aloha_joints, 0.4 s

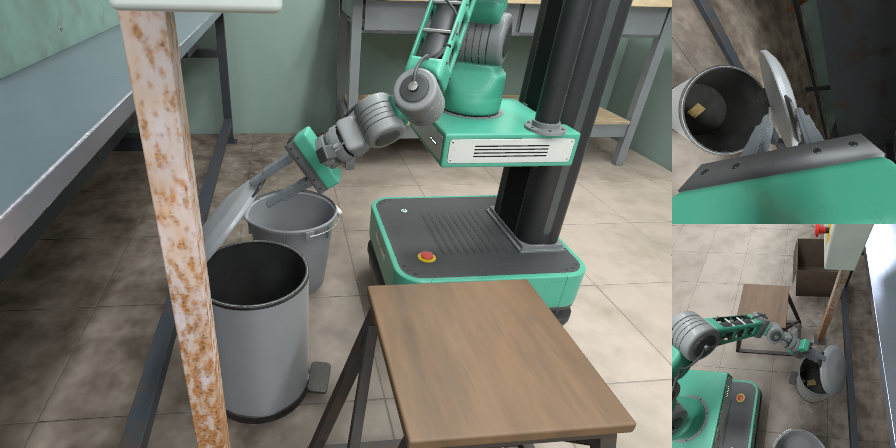R joints -56 27 38 81 49 5 -40, 570 296 541, 79 -17 -59, 57 -12 81, 40. Torso joints 195. Camera 531 1130 945, -11 -86 -50, -99 11 3
[-0.974, 0.469, 0.657, 1.414, 0.856, 0.083, -0.696, 0.37, 0.195]

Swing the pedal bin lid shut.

[-1.139, 0.622, 0.740, 1.373, 0.945, 0.055, -0.455, 0.37, 0.195]
